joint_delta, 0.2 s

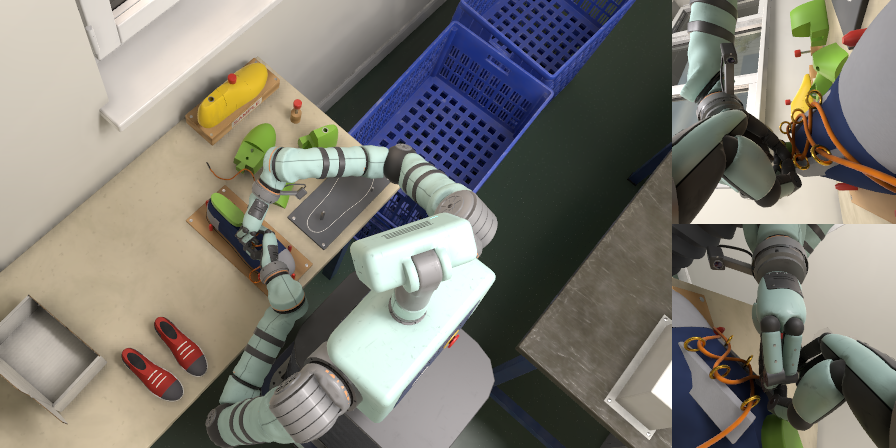R joints 45 30 -40 101 106 -74 -46, 427 20 898, 20 37 -91, -40 88 27, 0, tips 15 32 90, 16 44 92, 6 37 54. L joints 22 26 -61 123 -25 -68 35, 419 13 891, 85 16 -50, -40 82 -42, 0, tips 15 -31 91, 16 -42 92, 6 -37 58. Torso joints 253. Base. Camera 39 414 2436, 15 -34 -93, -74 -66 12

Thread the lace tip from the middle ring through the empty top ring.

R500501500499501499498501t502514491i503485489m500500499 L500502500502501500500500t500502499i499494500m500500501 B500500500
